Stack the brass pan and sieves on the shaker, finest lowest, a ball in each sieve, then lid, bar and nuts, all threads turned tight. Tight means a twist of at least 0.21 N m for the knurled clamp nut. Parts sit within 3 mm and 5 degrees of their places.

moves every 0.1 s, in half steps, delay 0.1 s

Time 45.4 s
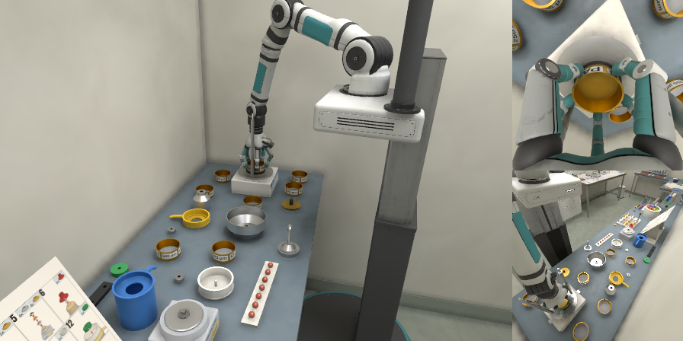C524 R499657624500600500403500526080t500452646i546485646m529539647r472539647l455485646e526500593

R502466499r498503500
R502468499i501500500
R502478499l499500500
hold
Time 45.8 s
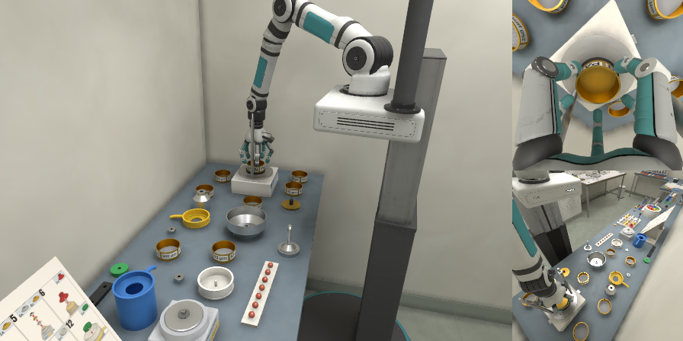C524 R499651623500600500403500526088t500449646i550484646m531542647r470542647l451484646e527495591

R502496499
hold
hold
hold
R508496498t500496500i503499500m502503500r498503500l496499500
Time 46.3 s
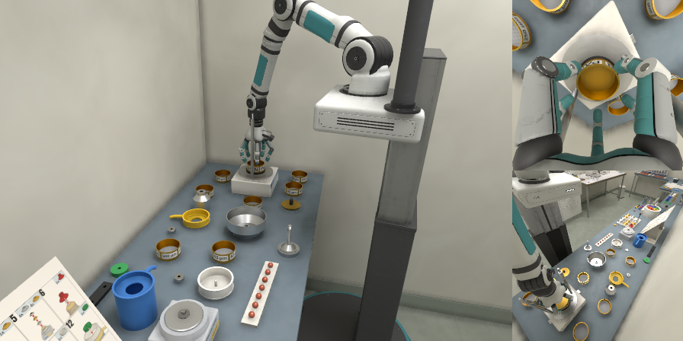C524 R499650624500600500403500526088t500449646i550484646m531542647r470542647l451484646e527495591

R514494496t500492500i507498500m504506500r496505500l493498500
R520494495r496506500l493498500
R526496493r497504500
R544496487
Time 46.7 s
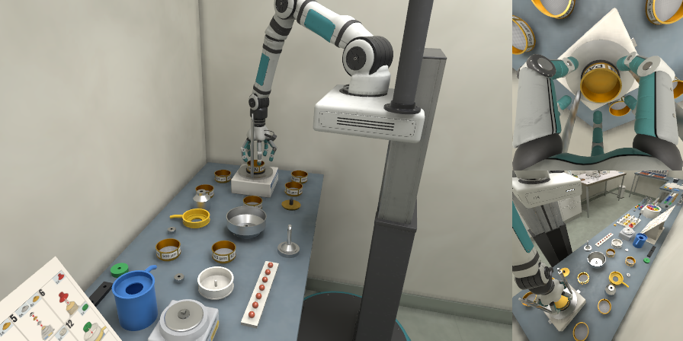C524 R503650623500600500403500526101t500441646i556482646m534547647r466547647l445482646e529493592

R562498483500498500500
R578498478
R585498474
R579498464
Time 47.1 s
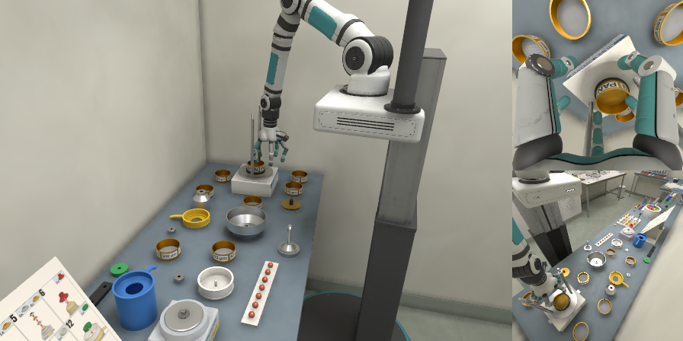C524 R518649618500600500403500525102t500441646i556482646m535548647r465548647l444482646e535489594

R563500454
R534500440
R505500427
R479500419
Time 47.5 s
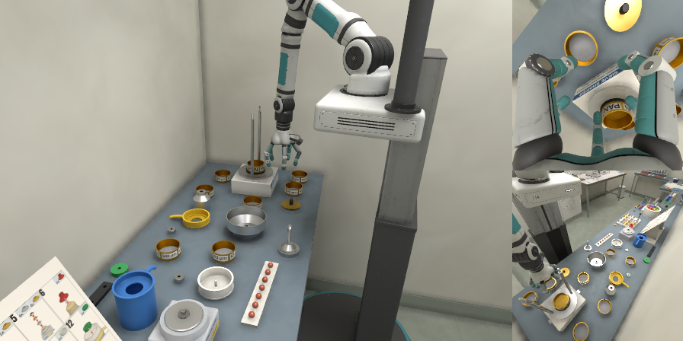C524 R526650606500600500403500525102t500441646i556482646m535548647r465548647l444482646e536486593

R466500413
R457500407
R452498403
R451498401
